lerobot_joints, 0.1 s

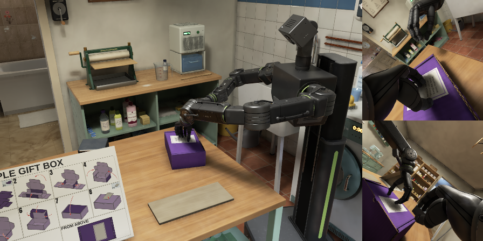R joints 45 67 -63 130 -6 -28 76, 512 -132 144, 60 38 -71, 60 37 71, 14, tips 12 26 104, 18 53 105, 4 53 105, -11 53 102, -23 55 92. L joints 92 22 -101 74 116 -49 -36, 578 -5 92, 0 0 -100, -21 98 0, 35, tips 13 -16 104, 18 -63 105, 4 -64 105, -11 -64 103, -23 -66 92. Torso joints 667. Base. Camera 770 1295 765, -12 -91 -41, -99 14 -3
{"right_j1.pos": 45.4, "right_j2.pos": 66.7, "right_j3.pos": -62.6, "right_j4.pos": 130.4, "right_j5.pos": -5.7, "right_j6.pos": -28.5, "right_j7.pos": 76.0, "right_grip.pos": 17, "right_thumb_x.pos": 11.8, "right_thumb_y.pos": 26.1, "right_thumb_z.pos": 103.9, "right_index_x.pos": 17.9, "right_index_y.pos": 52.7, "right_index_z.pos": 105.0, "right_middle_x.pos": 3.8, "right_middle_y.pos": 52.7, "right_middle_z.pos": 105.2, "right_ring_x.pos": -10.7, "right_ring_y.pos": 53.2, "right_ring_z.pos": 102.3, "right_little_x.pos": -22.9, "right_little_y.pos": 54.7, "right_little_z.pos": 92.1, "left_j1.pos": 92.1, "left_j2.pos": 22.1, "left_j3.pos": -100.6, "left_j4.pos": 73.8, "left_j5.pos": 115.8, "left_j6.pos": -49.3, "left_j7.pos": -36.2, "left_grip.pos": 44, "left_thumb_x.pos": 12.8, "left_thumb_y.pos": -15.7, "left_thumb_z.pos": 104.0, "left_index_x.pos": 17.6, "left_index_y.pos": -63.4, "left_index_z.pos": 104.7, "left_middle_x.pos": 3.6, "left_middle_y.pos": -63.5, "left_middle_z.pos": 105.4, "left_ring_x.pos": -10.7, "left_ring_y.pos": -63.8, "left_ring_z.pos": 102.5, "left_little_x.pos": -23.2, "left_little_y.pos": -65.8, "left_little_z.pos": 91.9, "t1.pos": 667.0, "forward.pos": 0.0, "left.pos": 0.0, "turn_left.pos": 0.0}

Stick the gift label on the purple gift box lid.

{"right_j1.pos": 45.2, "right_j2.pos": 66.6, "right_j3.pos": -62.5, "right_j4.pos": 130.3, "right_j5.pos": -6.0, "right_j6.pos": -28.4, "right_j7.pos": 76.1, "right_grip.pos": 18, "right_thumb_x.pos": 11.9, "right_thumb_y.pos": 26.1, "right_thumb_z.pos": 103.9, "right_index_x.pos": 17.9, "right_index_y.pos": 52.6, "right_index_z.pos": 104.9, "right_middle_x.pos": 3.8, "right_middle_y.pos": 52.8, "right_middle_z.pos": 105.2, "right_ring_x.pos": -10.7, "right_ring_y.pos": 53.2, "right_ring_z.pos": 102.3, "right_little_x.pos": -22.8, "right_little_y.pos": 54.8, "right_little_z.pos": 92.1, "left_j1.pos": 90.9, "left_j2.pos": 20.8, "left_j3.pos": -101.1, "left_j4.pos": 71.0, "left_j5.pos": 116.5, "left_j6.pos": -48.7, "left_j7.pos": -38.4, "left_grip.pos": 44, "left_thumb_x.pos": 12.2, "left_thumb_y.pos": -15.4, "left_thumb_z.pos": 104.4, "left_index_x.pos": 17.6, "left_index_y.pos": -63.3, "left_index_z.pos": 105.7, "left_middle_x.pos": 3.7, "left_middle_y.pos": -63.8, "left_middle_z.pos": 104.9, "left_ring_x.pos": -10.7, "left_ring_y.pos": -63.7, "left_ring_z.pos": 102.5, "left_little_x.pos": -23.1, "left_little_y.pos": -66.0, "left_little_z.pos": 91.9, "t1.pos": 667.7, "forward.pos": 0.0, "left.pos": -0.1, "turn_left.pos": 0.0}
